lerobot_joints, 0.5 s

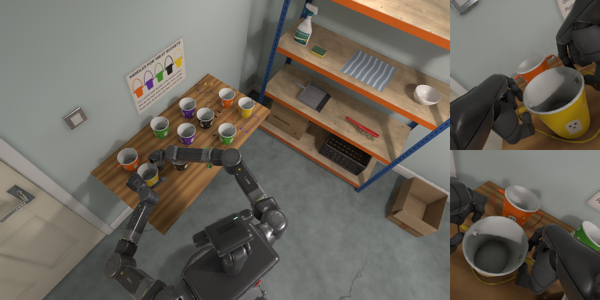R joints 85 14 -102 55 78 -38 40, 663 -25 873, -4 19 -98, 97 24 0, 12, tips 17 28 107, 18 66 107, 6 44 70, -10 41 61, -22 39 56. L joints 55 22 -66 86 2 -67 79, 638 90 874, 39 -6 -92, -90 -21 -37, 12, tips 17 -28 106, 17 -66 108, 7 -44 70, -10 -40 62, -22 -40 56. Torso joints 301. Base. Camera -36 133 2143, 38 -36 -85, -60 -79 7
{"right_j1.pos": 85.3, "right_j2.pos": 13.7, "right_j3.pos": -101.9, "right_j4.pos": 55.3, "right_j5.pos": 78.2, "right_j6.pos": -38.3, "right_j7.pos": 40.1, "right_grip.pos": 13, "right_thumb_x.pos": 16.9, "right_thumb_y.pos": 27.8, "right_thumb_z.pos": 106.5, "right_index_x.pos": 17.7, "right_index_y.pos": 65.8, "right_index_z.pos": 107.3, "right_middle_x.pos": 6.5, "right_middle_y.pos": 43.9, "right_middle_z.pos": 70.1, "right_ring_x.pos": -10.1, "right_ring_y.pos": 40.7, "right_ring_z.pos": 61.1, "right_little_x.pos": -21.5, "right_little_y.pos": 38.7, "right_little_z.pos": 55.7, "left_j1.pos": 55.2, "left_j2.pos": 22.3, "left_j3.pos": -65.9, "left_j4.pos": 85.5, "left_j5.pos": 1.5, "left_j6.pos": -66.9, "left_j7.pos": 78.5, "left_grip.pos": 13, "left_thumb_x.pos": 16.7, "left_thumb_y.pos": -28.1, "left_thumb_z.pos": 106.3, "left_index_x.pos": 17.5, "left_index_y.pos": -66.2, "left_index_z.pos": 108.2, "left_middle_x.pos": 6.5, "left_middle_y.pos": -44.1, "left_middle_z.pos": 70.2, "left_ring_x.pos": -9.9, "left_ring_y.pos": -40.3, "left_ring_z.pos": 62.1, "left_little_x.pos": -21.9, "left_little_y.pos": -39.9, "left_little_z.pos": 55.6, "t1.pos": 301.4, "forward.pos": 0.0, "left.pos": 0.0, "turn_left.pos": 0.0}

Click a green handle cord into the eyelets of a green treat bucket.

{"right_j1.pos": 86.0, "right_j2.pos": 14.2, "right_j3.pos": -101.5, "right_j4.pos": 55.9, "right_j5.pos": 78.6, "right_j6.pos": -39.0, "right_j7.pos": 39.8, "right_grip.pos": 13, "right_thumb_x.pos": 16.9, "right_thumb_y.pos": 28.0, "right_thumb_z.pos": 106.1, "right_index_x.pos": 17.8, "right_index_y.pos": 66.0, "right_index_z.pos": 107.3, "right_middle_x.pos": 6.5, "right_middle_y.pos": 43.6, "right_middle_z.pos": 74.2, "right_ring_x.pos": -10.4, "right_ring_y.pos": 39.5, "right_ring_z.pos": 66.2, "right_little_x.pos": -20.4, "right_little_y.pos": 38.6, "right_little_z.pos": 58.6, "left_j1.pos": 55.4, "left_j2.pos": 22.7, "left_j3.pos": -65.7, "left_j4.pos": 86.2, "left_j5.pos": 1.9, "left_j6.pos": -67.3, "left_j7.pos": 78.2, "left_grip.pos": 12, "left_thumb_x.pos": 16.8, "left_thumb_y.pos": -27.5, "left_thumb_z.pos": 106.7, "left_index_x.pos": 17.5, "left_index_y.pos": -66.5, "left_index_z.pos": 108.4, "left_middle_x.pos": 6.5, "left_middle_y.pos": -43.7, "left_middle_z.pos": 74.3, "left_ring_x.pos": -9.9, "left_ring_y.pos": -40.3, "left_ring_z.pos": 65.1, "left_little_x.pos": -21.1, "left_little_y.pos": -39.9, "left_little_z.pos": 59.2, "t1.pos": 301.4, "forward.pos": 0.1, "left.pos": -0.2, "turn_left.pos": 0.0}
